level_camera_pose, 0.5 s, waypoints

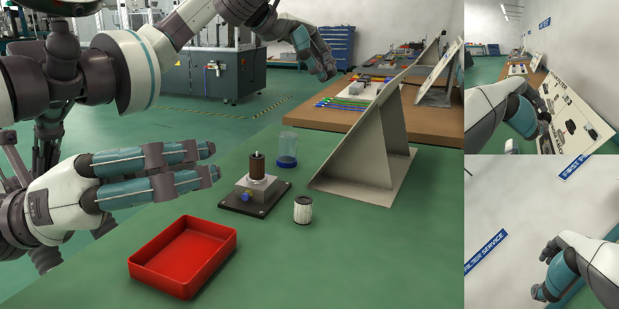R -49 142 337, 92 -5 39, 34 -40 -85, 59, tips 22 19 153, 30 97 154, 6 100 154. L 207 124 817, 54 82 -20, -51 13 -85, 15, tips 22 -39 153, 34 -76 155, 8 -72 153. Camera 393, -1 37 93, 100 2 0
R488535334592495539534460415059t500500500i500500500m500500500 L552531454554582480449513415015t500500500i500500500m500500500

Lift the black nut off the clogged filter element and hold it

R488535334592495539534460415060t499499500m500499500 L565523462571567476455515412000t502487496i498510497m500503499
